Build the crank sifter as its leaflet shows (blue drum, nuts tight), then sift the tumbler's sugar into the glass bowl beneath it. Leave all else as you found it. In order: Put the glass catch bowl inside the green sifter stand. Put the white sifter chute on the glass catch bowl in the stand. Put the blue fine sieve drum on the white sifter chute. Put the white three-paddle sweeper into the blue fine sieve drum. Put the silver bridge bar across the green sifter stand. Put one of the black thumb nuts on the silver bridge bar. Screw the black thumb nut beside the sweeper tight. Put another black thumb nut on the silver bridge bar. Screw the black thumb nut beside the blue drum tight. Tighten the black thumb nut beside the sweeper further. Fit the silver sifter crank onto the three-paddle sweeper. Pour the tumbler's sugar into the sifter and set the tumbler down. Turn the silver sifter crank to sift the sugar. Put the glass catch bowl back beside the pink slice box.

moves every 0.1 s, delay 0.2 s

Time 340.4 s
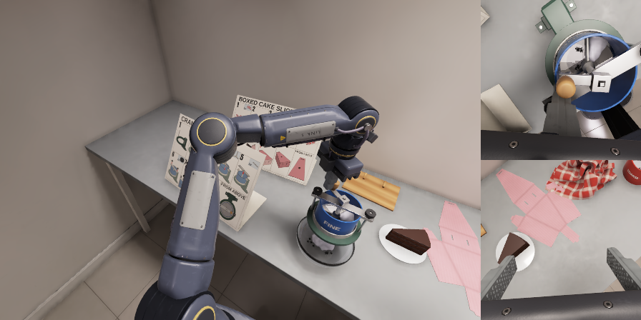C541 R643601300547587517535500406110e578536222 L568621361500600499532499405000e494572347 E535542

hold
hold
L499499499
hold
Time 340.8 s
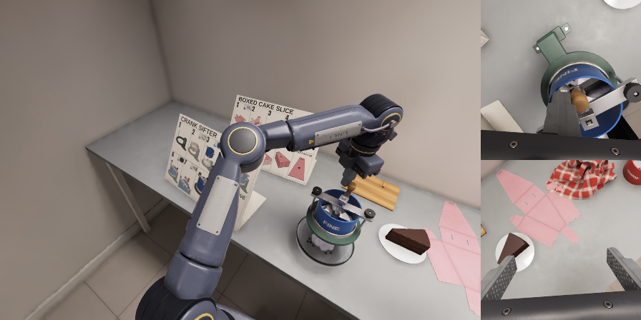C541 R643601300547587517535500406110e578536222 L577621361500600500532500405000e501574345 E535542

hold
hold
L515499487
L529499473
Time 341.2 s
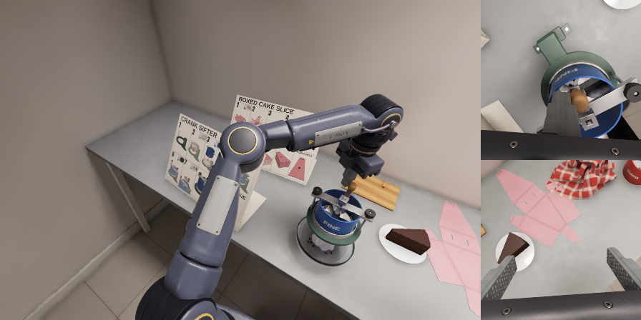C541 R643601300547587517535500406110e578536222 L577621361500600500532500405000e502574345 E535542

L525500459
L506500453
L486499454e484490501
L470498463e471488506
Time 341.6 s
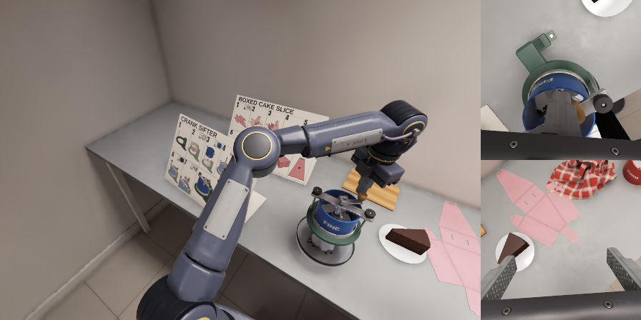C541 R643601300547587517535500406110e578536222 L586621348500600500532500405000e508573341 E535542

L458499478e460487508
L451499493e453487508
L454499512e454492508
L460499528
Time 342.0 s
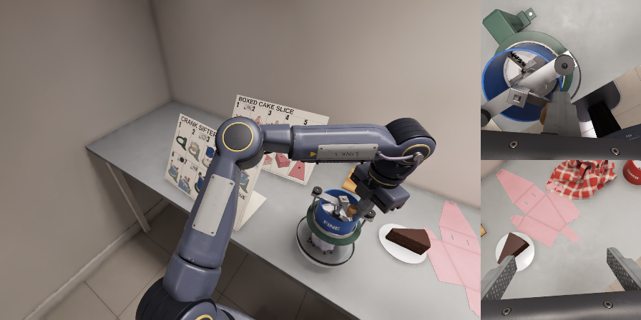C541 R643601300547587517535500406110e578536222 L573620335500600501532500405000e493567343 E535542

L476500541
L492500546
L512499544
L527499537
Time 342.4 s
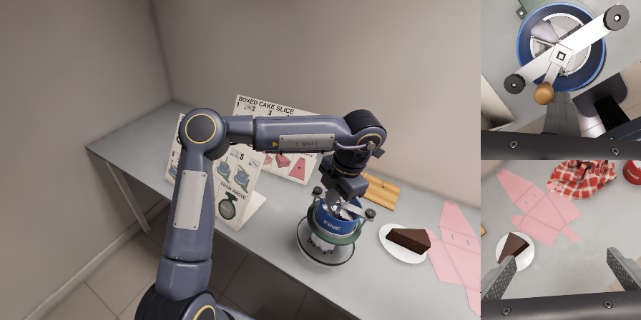C541 R643600300547587517535500406110e579536222 L560620348500600500532500405000e482568346 E535542

L540500521
L547500506
L545499486
L537499470
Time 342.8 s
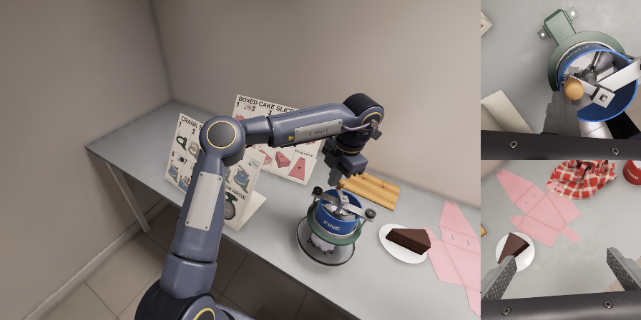C541 R643601300547587517535500406110e578536222 L573620361500600499532499405000e500575346 E535542

L523499457
L506499452
L487499454
L470499463e471488507
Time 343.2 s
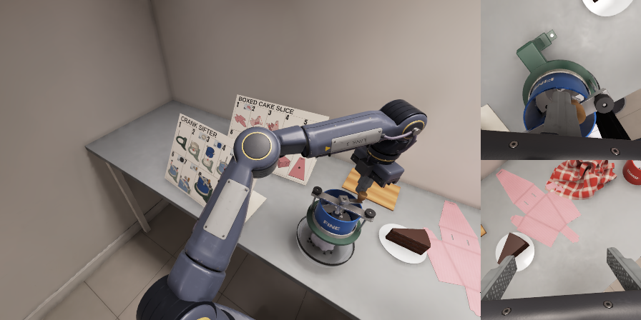C541 R643601300547587517535500406110e578536222 L586621348500600500532500405000e508574341 E535542

L458499478
L451499493
L453499512
L460499527
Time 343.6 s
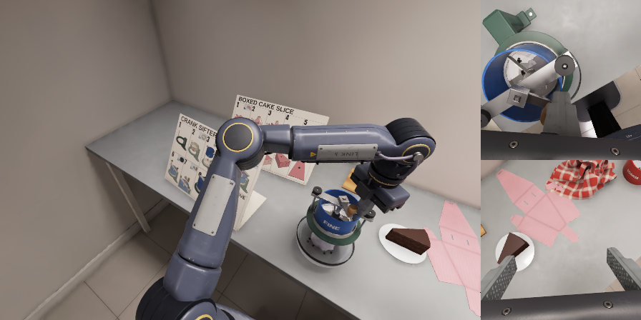C541 R643601300547587517535500406110e578536222 L573621335500600501532501405000e492568344 E535542

L475500541
L492500547
L512500544
L527499537
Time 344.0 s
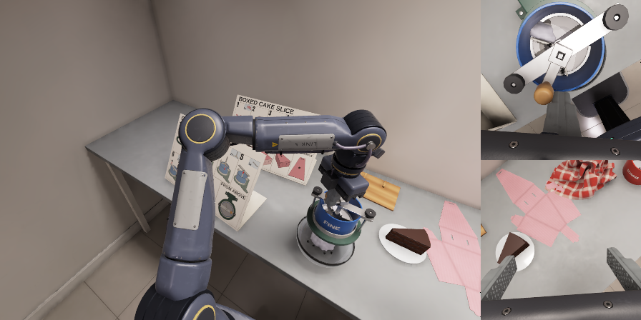C541 R643601300547587517535500406110e579536222 L560621348500600500532500405000e482568347 E535542

L540499522
L546500505
L545499486
L539499470
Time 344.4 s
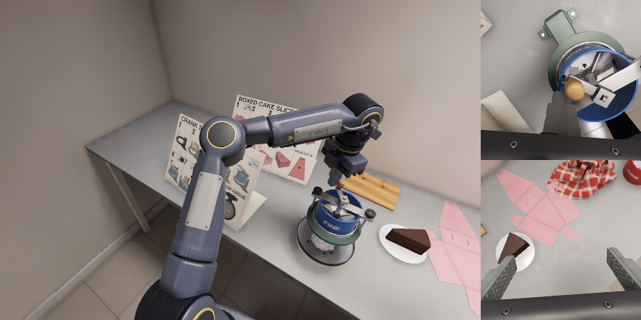C541 R643601300547587517535500406110e578536222 L573621361500600499532499405000e499575346 E535542

L523499457
L506499452
L486498455e484491502
L470499461
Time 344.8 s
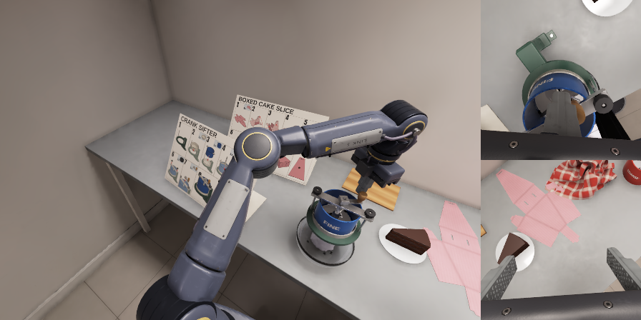C541 R643601300547587517535500406110e578536222 L586621348500600500532500405000e508574341 E535542

L458499477
L451499493
L453499512
L460499528
